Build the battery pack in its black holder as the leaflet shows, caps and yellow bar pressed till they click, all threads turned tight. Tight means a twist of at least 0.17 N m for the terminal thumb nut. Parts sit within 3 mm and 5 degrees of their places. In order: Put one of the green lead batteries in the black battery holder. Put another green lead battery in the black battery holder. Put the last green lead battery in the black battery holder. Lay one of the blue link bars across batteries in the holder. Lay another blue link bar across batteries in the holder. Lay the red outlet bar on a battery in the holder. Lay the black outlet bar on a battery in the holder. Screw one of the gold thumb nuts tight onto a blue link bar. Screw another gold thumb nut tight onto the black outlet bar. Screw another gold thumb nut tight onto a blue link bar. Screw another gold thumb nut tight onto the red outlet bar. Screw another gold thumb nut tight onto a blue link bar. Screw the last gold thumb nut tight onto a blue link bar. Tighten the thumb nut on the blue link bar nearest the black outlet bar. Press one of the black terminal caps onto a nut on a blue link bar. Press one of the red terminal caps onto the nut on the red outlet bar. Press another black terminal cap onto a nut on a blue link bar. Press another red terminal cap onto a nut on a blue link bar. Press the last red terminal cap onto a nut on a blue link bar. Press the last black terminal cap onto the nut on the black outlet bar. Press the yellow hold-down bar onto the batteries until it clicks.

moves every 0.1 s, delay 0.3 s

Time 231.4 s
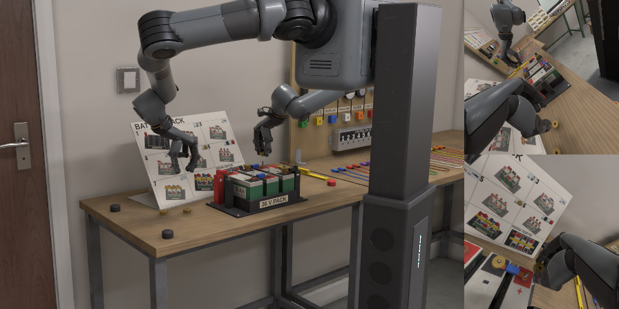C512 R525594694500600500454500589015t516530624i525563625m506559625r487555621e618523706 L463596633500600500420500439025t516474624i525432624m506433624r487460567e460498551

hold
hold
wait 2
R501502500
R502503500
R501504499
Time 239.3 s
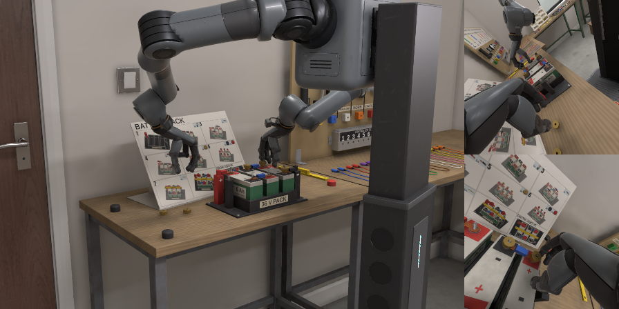C512 R531602690499600500454499589039t517521624i527580625m506572625r485573621e621525704 L463596634500600500420500440025t516474624i525432624m506433624r487460567e460499552

R478499517i500497499 L499500499
R477500501i501506501 L499501501
R473499490i501508502e476511498
R473499481t506508500i501507502e474514496
R486500468t506512500e483516492
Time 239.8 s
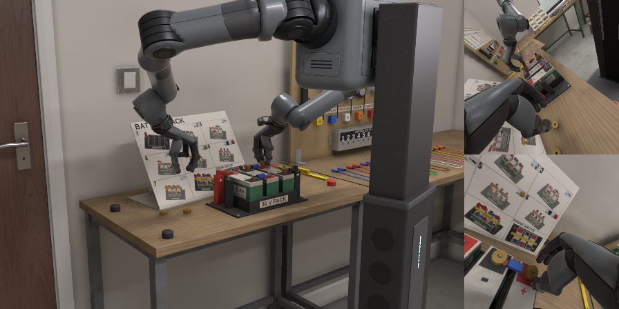C512 R524602697500600500454500589034t515517624i525564623m506573625r485573621e617525705 L463596633500600500420500440025t516474624i525432624m506433624r487460567e460498551

R504501464t505510499i500501500e496513491
R521499483t501503500
R532500503t499499500
R537502513t498497500r501492499
R532502518r501491498
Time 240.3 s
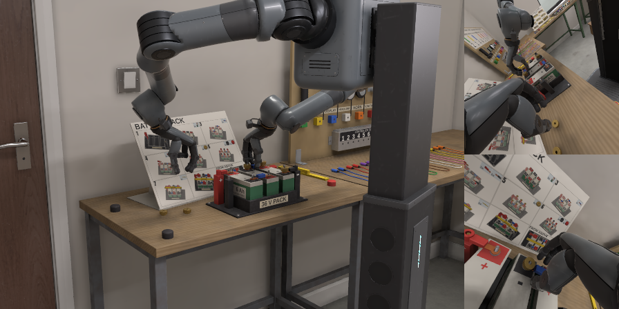C512 R516602684500600500454500589034t518522624i526573625m506573625r485574621e608532703 L462596633500600500420500439025t516474624i525432624m506433624r487460567e460498551

R512502527m500490498r500498499e510483507 L502498500
R492501531i499492499m500496499e495489508
R479499519i500497500m500499500r500501501 L500500500
R475500501m500501500r500501501 L498501499
R472499489i500501500
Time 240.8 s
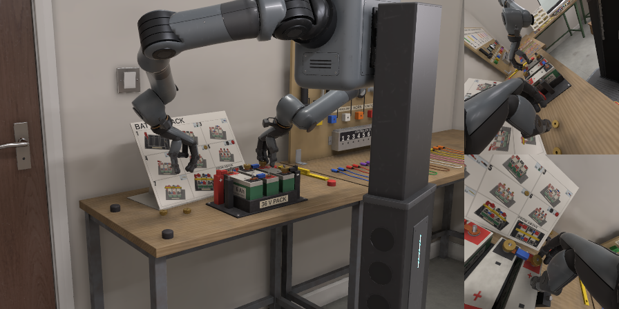C512 R529602692500600500453500588037t517521623i526575625m506573625r485572620e619524705 L463596633500600500420500439025t516474624i525432624m506433624r487460567e460498552

R473499479t507507500
R485499467t508512500 L498501499
R504500464t505510500e494512492
R521500483t501503500e511499499
R532500505t499499500e525488504 L503499501
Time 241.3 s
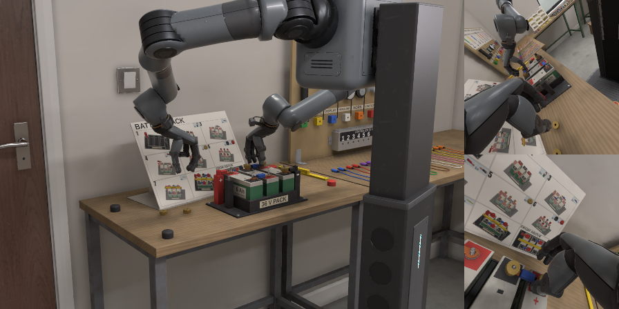C512 R517602692500600500454500589041t514515624i526573625m506573624r485573621e609529704 L463595633500600500420500440025t516474624i525432624m506433624r487460567e460498551

R538502513t498497500r501492498e530482506
R532502518r501491498
R511502527i500498500m500489498r500498499 L502499500
R493501532i499492499 L501499500
R480499519m500499500r500501501
